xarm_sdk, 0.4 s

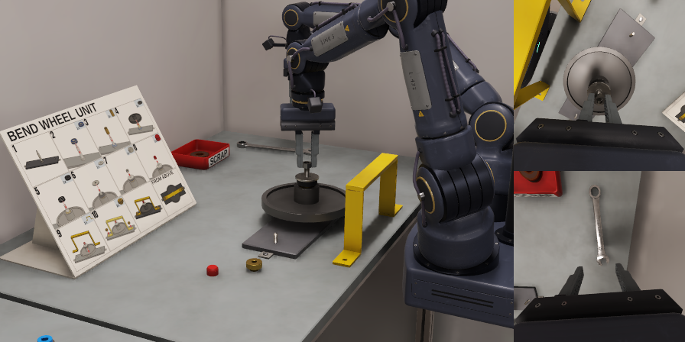R 616 -354 1010, 0 0 -100, 11 -99 0, 60. L 400 83 999, 0 0 -100, 88 47 0, 18. Base. Camera -227 1544 1527, 43 -84 -33, -89 -45 -1
right.set_servo_cartesian([616.3, -353.7, 1009.9, -180.0, 0.2, 6.4])
right.set_gripper_position(462)
left.set_servo_cartesian([399.9, 83.3, 998.9, -179.8, 0.1, 117.9])
left.set_gripper_position(140)
base.move(0.0, 0.0, 0.0)

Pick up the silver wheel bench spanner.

right.set_servo_cartesian([616.4, -353.8, 1009.8, -180.0, 0.2, 6.4])
left.set_servo_cartesian([399.7, 83.0, 994.3, -179.8, 0.1, 117.9])
left.set_gripper_position(75)
base.move(-0.1, 0.1, 0.0)
